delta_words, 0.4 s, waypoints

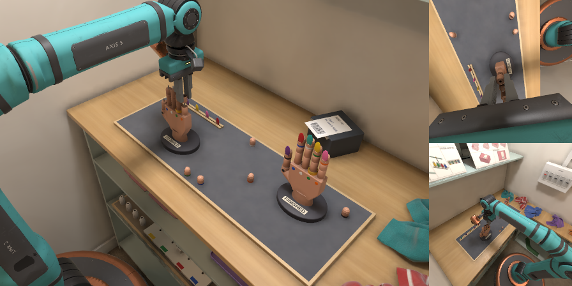R -85 558 835, 0 100 0, -72 -1 -69, 17. Camera 1604, 0 66 75, 100 0 0

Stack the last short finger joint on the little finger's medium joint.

R down 18 close 17
